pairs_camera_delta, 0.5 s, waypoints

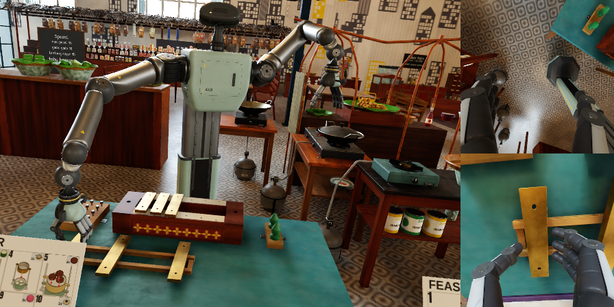R -534 293 1097, -9 95 30, 100 9 0, 49, tips 0 -34 145, 23 33 146, 0 33 147, -23 33 146. L 447 -229 1522, -9 95 31, -92 4 -39, 126, tips 0 76 145, 23 -74 147, 0 -74 147, -23 -74 147. Base. Camera 1517, 9 -95 -31

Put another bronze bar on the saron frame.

R: position x=-1 y=+24 z=+2 rotation rx=+0.1 ry=+0.5 rz=+0.1 grip=+1 thumb thumb_x=+0 thumb_y=+0 thumb_z=+0 index index_x=+0 index_y=-1 index_z=+0 middle middle_x=+0 middle_y=-1 middle_z=+0 ring ring_x=+0 ring_y=+0 ring_z=+0 | L: position x=+0 y=+0 z=+0 | base forward=+0 left=+0 turn_left=+0.0
